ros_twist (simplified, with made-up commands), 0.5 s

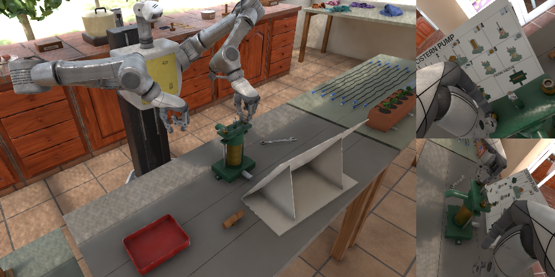R 594 -226 265, -1 0 -100, 51 86 0, 12, tips 15 31 135, 17 71 136, 7 47 80, -11 43 71. L 658 38 221, -1 -1 -100, -100 -8 1, 1, tips 17 -39 134, 18 -63 135, 7 -48 68, -11 -46 60. Base. Camera 1269 -652 765, -63 53 -57, 65 76 -3

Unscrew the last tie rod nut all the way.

right_twist: {linear: {x: -0.001, y: -0.001, z: 0.000}, angular: {x: 0.00, y: 0.00, z: 0.00}}
right_gripper: {position: 0.012}
right_thumb: {thumb_x: 0.000, thumb_y: 0.000, thumb_z: 0.000}
right_index: {index_x: 0.000, index_y: 0.000, index_z: 0.000}
right_middle: {middle_x: 0.000, middle_y: 0.000, middle_z: 0.000}
right_ring: {ring_x: 0.000, ring_y: 0.000, ring_z: 0.000}
left_twist: {linear: {x: 0.000, y: 0.000, z: 0.000}, angular: {x: 0.01, y: 0.00, z: 1.95}}
left_gripper: {position: 0.000}
left_thumb: {thumb_x: 0.000, thumb_y: 0.000, thumb_z: 0.000}
left_index: {index_x: 0.000, index_y: 0.000, index_z: 0.000}
left_middle: {middle_x: 0.000, middle_y: 0.000, middle_z: 0.000}
left_ring: {ring_x: 0.000, ring_y: 0.000, ring_z: 0.000}
cmd_vel: {linear: {x: 0.000, y: 0.000}, angular: {z: 0.000}}
